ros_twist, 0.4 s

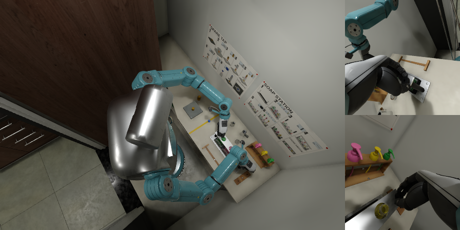R 542 -224 987, 2 -2 -100, 69 -72 3, 17, tips 15 31 124, 24 63 125, 7 63 125. L 443 21 987, 0 -3 -100, 11 99 -3, 17, tips 16 -31 124, 24 -63 125, 7 -63 125. Base. Camera 102 -235 2169, 4 34 -94, 98 -18 -2

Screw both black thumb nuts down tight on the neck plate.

right_twist: {linear: {x: -0.002, y: 0.000, z: 0.000}, angular: {x: -0.01, y: 0.01, z: -1.31}}
right_gripper: {position: 0.002}
right_thumb: {thumb_x: -0.001, thumb_y: -0.009, thumb_z: 0.003}
right_index: {index_x: 0.001, index_y: 0.009, index_z: 0.003}
right_middle: {middle_x: -0.002, middle_y: 0.005, middle_z: 0.003}
left_twist: {linear: {x: -0.001, y: -0.004, z: 0.002}, angular: {x: -0.02, y: 0.01, z: -1.34}}
left_gripper: {position: 0.002}
left_thumb: {thumb_x: 0.000, thumb_y: 0.000, thumb_z: 0.000}
left_index: {index_x: 0.000, index_y: 0.000, index_z: 0.000}
left_middle: {middle_x: 0.000, middle_y: 0.000, middle_z: 0.000}
cmd_vel: {linear: {x: 0.000, y: 0.000}, angular: {z: 0.000}}
